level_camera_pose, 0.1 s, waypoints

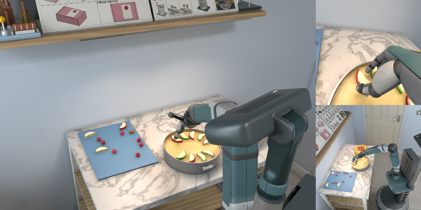R 95 815 1159, -37 93 5, 24 4 97, 19, tips 15 23 124, 15 71 125, 7 43 74. Base. Camera 894, 1 50 87, 100 -1 0
R524704540463593505524504597019t500500500i500500500m500500500 B500500500

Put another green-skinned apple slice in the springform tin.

R508698543462592503516503599020i500501500
